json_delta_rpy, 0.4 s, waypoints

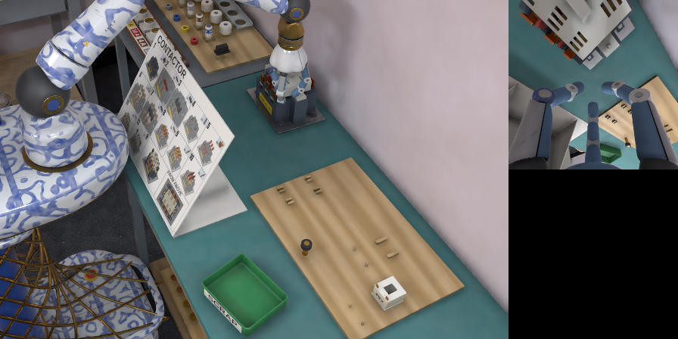R 623 -79 996, 0 -1 -100, 24 -97 1, 32, tips 0 -24 147, 20 12 147, -21 12 146. Base. Camera -54 -1100 2006, 35 59 -73, 88 -47 4

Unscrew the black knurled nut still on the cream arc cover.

{"arm": {"position": {"x": 60.9, "y": 153.3, "z": 19.0}, "rotation": {"roll": 0.3, "pitch": -0.7, "yaw": -12.0}, "thumb": {"thumb_x": 0.0, "thumb_y": 0.8, "thumb_z": 0.0}, "index": {"index_x": -0.2, "index_y": -0.2, "index_z": 0.0}, "middle": {"middle_x": 0.4, "middle_y": 0.3, "middle_z": -0.1}}}
